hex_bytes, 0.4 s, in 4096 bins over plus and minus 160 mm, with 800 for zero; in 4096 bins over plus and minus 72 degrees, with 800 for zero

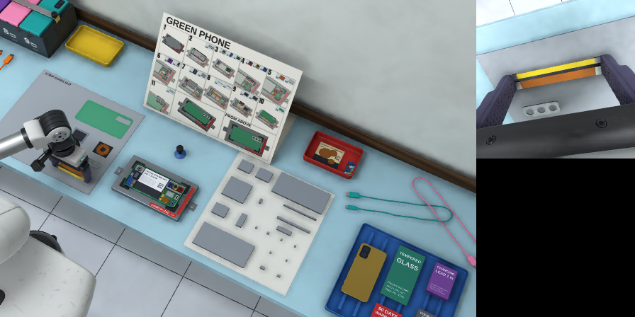R -401 1613 894, 0 100 -1, -88 0 47, 98. Base. Camera 1627, 3 86 50, 100 -4 0

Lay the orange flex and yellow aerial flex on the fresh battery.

7F17BC6E9800800800284800800800
